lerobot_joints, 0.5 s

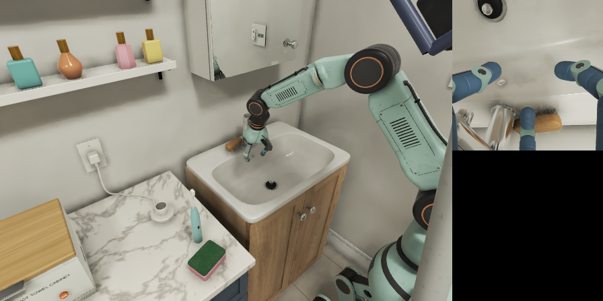R joints -12 24 90 -16 45 -27, 560 81 894, 23 -11 -97, 65 76 6, 62, tips 0 -39 146, 34 20 147, -33 19 147. Torso joints 171. Camera -80 688 1487, 67 -49 -55, -61 -79 -3
{"j1.pos": -12.1, "j2.pos": 24.2, "j3.pos": 89.5, "j4.pos": -16.0, "j5.pos": 45.0, "j6.pos": -26.7, "grip.pos": 43, "thumb_x.pos": 0.0, "thumb_y.pos": -38.7, "thumb_z.pos": 146.5, "index_x.pos": 34.1, "index_y.pos": 19.7, "index_z.pos": 146.8, "middle_x.pos": -33.4, "middle_y.pos": 19.3, "middle_z.pos": 146.5, "t1.pos": 170.7}

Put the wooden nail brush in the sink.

{"j1.pos": -11.3, "j2.pos": 34.5, "j3.pos": 67.7, "j4.pos": -11.3, "j5.pos": 52.3, "j6.pos": -23.5, "grip.pos": 43, "thumb_x.pos": 0.0, "thumb_y.pos": -38.8, "thumb_z.pos": 146.5, "index_x.pos": 34.2, "index_y.pos": 19.9, "index_z.pos": 146.8, "middle_x.pos": -33.4, "middle_y.pos": 19.4, "middle_z.pos": 146.4, "t1.pos": 170.7}
